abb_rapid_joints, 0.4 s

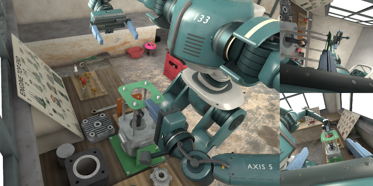R joints 96 78 -95 135 -25 36 -67, 315 -87 1069, 0 97 -26, 100 -1 -1, 110. L joints 93 82 -121 121 5 52 -31, 325 157 981, 0 -100 0, -1 0 100, 1. Torso joints 338. Base. Camera 563 511 1366, -39 -67 -63, -89 45 6
T_ROB_R: MoveAbsJ [96.2,78.1,-94.5,134.9,-24.6,35.9,-67.4], vmax, fine, tool0;
T_ROB_R: g_MoveTo 110.0;
T_ROB_L: MoveAbsJ [92.9,82.0,-120.7,121.2,5.3,52.2,-31.3], vmax, fine, tool0;
T_ROB_L: g_MoveTo 0.5;
Set_torso [338.4];
Set_base [0.0,0.0,0.0];

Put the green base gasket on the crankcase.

T_ROB_L: MoveAbsJ [91.2,81.0,-121.0,120.1,5.9,52.4,-33.6], vmax, fine, tool0;
T_ROB_L: g_MoveTo 0.4;
